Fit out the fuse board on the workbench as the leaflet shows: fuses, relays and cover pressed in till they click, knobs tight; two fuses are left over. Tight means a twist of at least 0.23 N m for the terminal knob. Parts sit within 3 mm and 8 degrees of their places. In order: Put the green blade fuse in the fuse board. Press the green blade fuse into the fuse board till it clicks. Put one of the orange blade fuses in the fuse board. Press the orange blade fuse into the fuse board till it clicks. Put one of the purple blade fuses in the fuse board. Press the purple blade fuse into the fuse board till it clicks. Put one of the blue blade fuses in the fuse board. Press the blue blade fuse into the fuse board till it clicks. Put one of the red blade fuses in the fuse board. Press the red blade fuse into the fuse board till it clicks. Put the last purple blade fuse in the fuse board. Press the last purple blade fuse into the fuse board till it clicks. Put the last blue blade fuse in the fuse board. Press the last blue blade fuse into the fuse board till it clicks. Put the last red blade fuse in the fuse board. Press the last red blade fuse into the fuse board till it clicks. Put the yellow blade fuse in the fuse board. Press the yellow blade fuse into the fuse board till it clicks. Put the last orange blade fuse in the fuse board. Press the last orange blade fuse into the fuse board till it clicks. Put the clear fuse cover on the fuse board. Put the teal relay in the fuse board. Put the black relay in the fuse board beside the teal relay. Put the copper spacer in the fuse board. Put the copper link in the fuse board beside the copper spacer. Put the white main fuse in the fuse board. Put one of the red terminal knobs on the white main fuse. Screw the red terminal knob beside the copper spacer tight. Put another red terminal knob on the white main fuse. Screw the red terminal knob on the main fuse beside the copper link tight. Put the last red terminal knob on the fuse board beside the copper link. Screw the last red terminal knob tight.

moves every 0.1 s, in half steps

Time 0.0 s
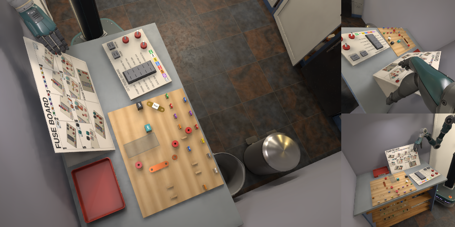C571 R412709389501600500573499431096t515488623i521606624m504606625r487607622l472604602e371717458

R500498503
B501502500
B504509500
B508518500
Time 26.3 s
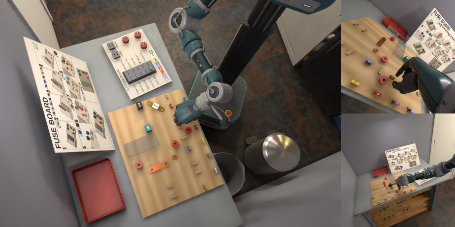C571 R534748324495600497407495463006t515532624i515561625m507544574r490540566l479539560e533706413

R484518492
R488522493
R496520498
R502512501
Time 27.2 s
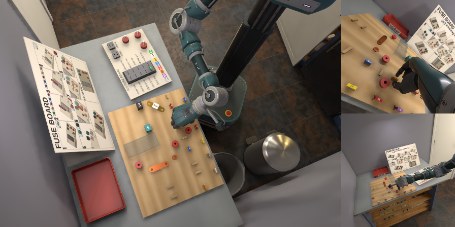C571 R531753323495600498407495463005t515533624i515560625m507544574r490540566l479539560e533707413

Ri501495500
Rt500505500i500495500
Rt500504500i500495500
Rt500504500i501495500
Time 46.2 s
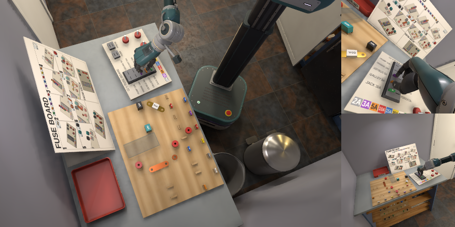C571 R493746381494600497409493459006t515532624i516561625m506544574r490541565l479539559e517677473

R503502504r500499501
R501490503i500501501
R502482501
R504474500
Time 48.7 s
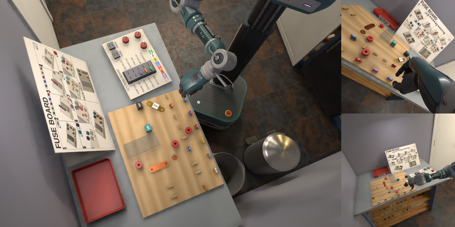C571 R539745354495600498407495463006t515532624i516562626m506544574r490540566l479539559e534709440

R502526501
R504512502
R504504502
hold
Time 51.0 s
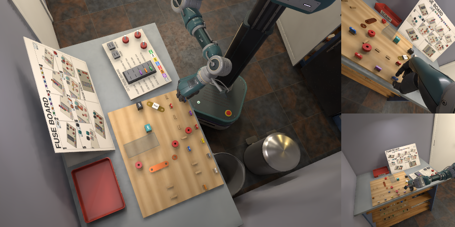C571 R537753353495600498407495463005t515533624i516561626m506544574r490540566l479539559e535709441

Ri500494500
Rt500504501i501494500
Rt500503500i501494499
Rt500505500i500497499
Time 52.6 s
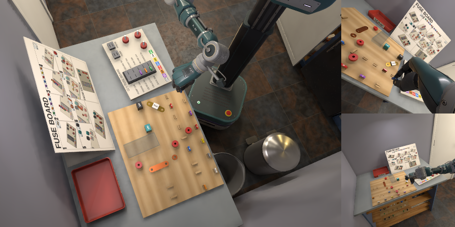C571 R528736357495600498408495462000t515538624i517553626m506544565r490541558l479540553e526702445

R399494549500498500500e444422576
R399500550e449416575
R399500550499498502500m500501499r499502499l500501499
R400500551499496502500
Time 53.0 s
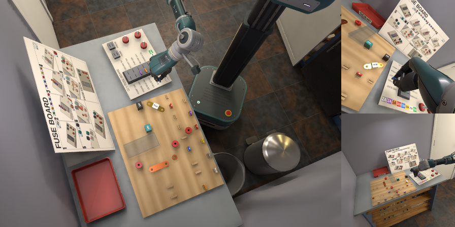C571 R506735368495600498408495460000t515538624i517553626m506544563r490541556l478541551e515685460

R405502547
R417506542
R433516532
R456528524502498501500
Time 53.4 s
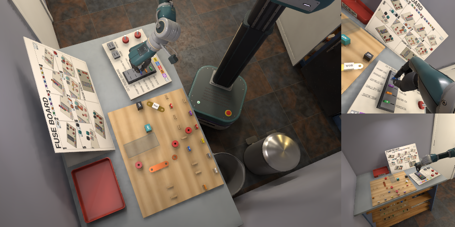C571 R487737376495600497409494459000t515538624i517553626m506545562r490543556l478541551e511672469

R477534513
R493532505
R500522500e504510497
R504510500e500502500
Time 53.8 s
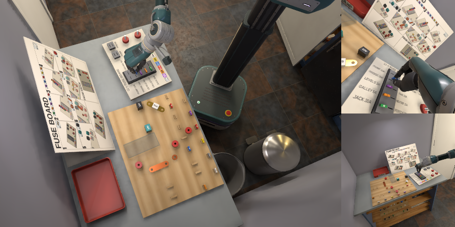C571 R484743378495600498409495458000t515538624i517553626m506545562r490543556l478541551e513674470

Re500500500
hold
hold
R502508496
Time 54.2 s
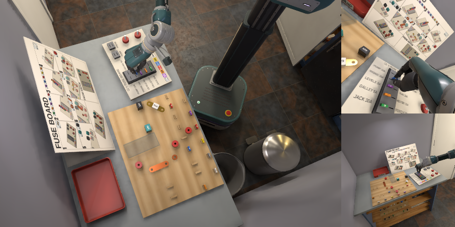C571 R484744378495600498409494458000t515538624i517553626m506545562r490543556l478541551e513674470

R499516493
hold
hold
Rt503509497i501491497
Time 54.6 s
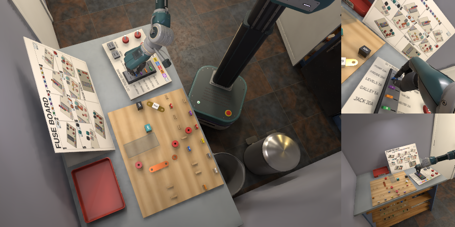C571 R483746377495600498409494458000t515538624i517553626m506545562r490543556l478541551e513676469

hold
hold
hold
R504500502
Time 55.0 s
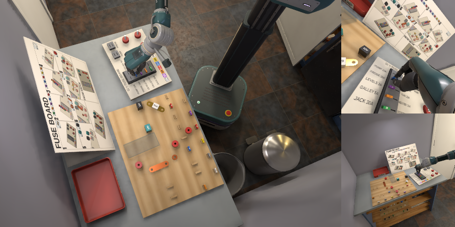C571 R484746377495600498409494458000t516538624i517554626m506545562r490543556l478541551e513676469

R504502502
R504504500
R503506499
R502506501
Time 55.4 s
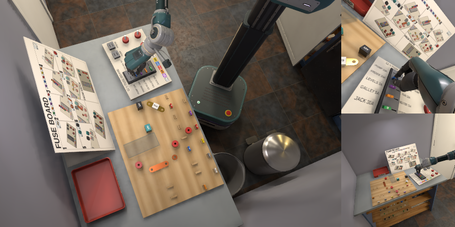C571 R484747377495600498409494458000t516539624i517554626m506545562r490543556l478541551e513677469

hold
hold
hold
R504504500t503513496i502484494m500500501l500500501
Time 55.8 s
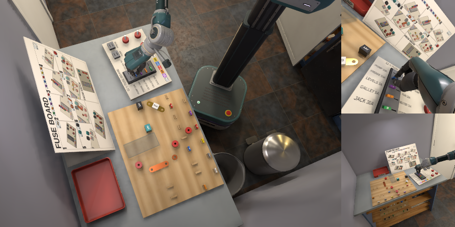C571 R484747377495600498409494458000t516539624i517554626m506545562r490543556l478541551e514677469

R504508500t503518493i503478491
R503512499i503478490
R504516500t504519492l501500500
R504516502500500500500
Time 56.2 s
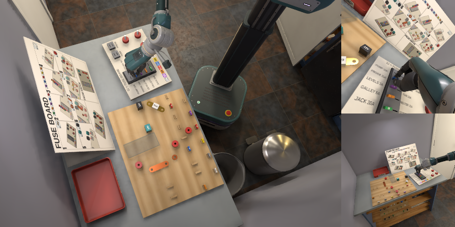C571 R484748377494600498409494458000t515540624i518553626m506545563r490543556l478542551e514678468

R504510502
R504502502
R504498502
hold
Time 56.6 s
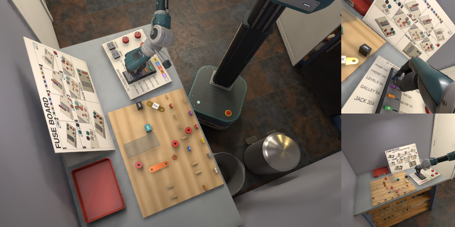C571 R484748377494600497409494458000t516540624i518553626m506545563r490543556l478542551e514678469

hold
R504496500t503513495i502483493
Rt501505499i500494498
R503496499t499499500i498500500
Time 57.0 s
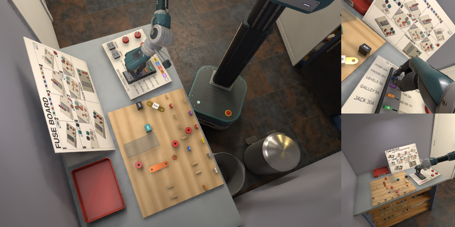C571 R484748377495600498409494458000t516539624i521554626m506545563r490543556l478542551e514678469

R503494499t499499500i496502500
R502494501t500498500i499502500
R502492501i499502499
R502484501t500495500i499507499m500499502r500499501l500499501e490482502
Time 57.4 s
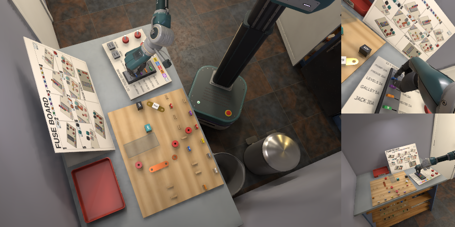C571 R484747377495600497409494458000t515536624i518556626m506545563r490543556l478542551e514677469

R504476502t500495500i498506499m500499505r500499504l500499504
R517480507t500497500m500500506l500499503
R529490513t500499500r500499507l501499505
R524500510i499500500m500501504l501499504
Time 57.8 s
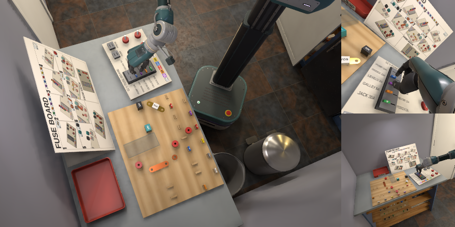C571 R487743378495600497409494458006t515532624i516562625m506545570r490541563l478540556e513674470

R513510505m500500502r500499505l501499504
R504518500m500500502r500500502
R503522499m500500502r500500501
R503514499
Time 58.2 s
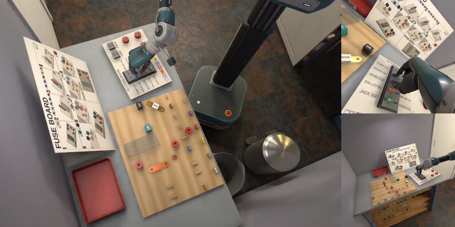C571 R487746378494600497409493458006t515532624i516561625m506545572r490541566l479539559e514676471

Rm500500501
R504502502m500499501
R504490502
R502480501m500499501
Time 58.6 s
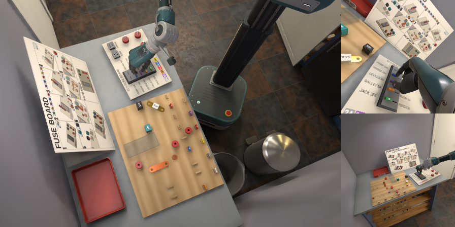C571 R488744379494600497409494458006t515532624i516562625m506544574r490541566l479539559e514676471

R503474499
R504482500e490482502
hold
hold
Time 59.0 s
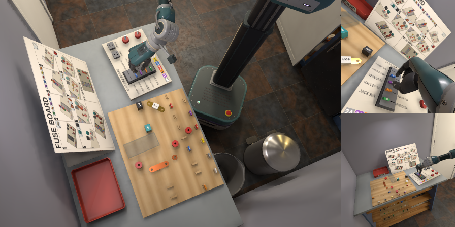C571 R488742379494600497409494458006t515532624i516562625m506543574r490541566l479539559e513673471

hold
R502486501
R506472497
R524468481
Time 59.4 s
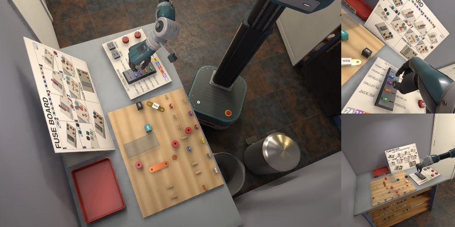C571 R489738378495600498409494458006t515532624i516562625m506543574r490541566l479539559e512672471

R543472462500502500500
R563482445
R577490432500502500500
R583496424500502500500e522582424
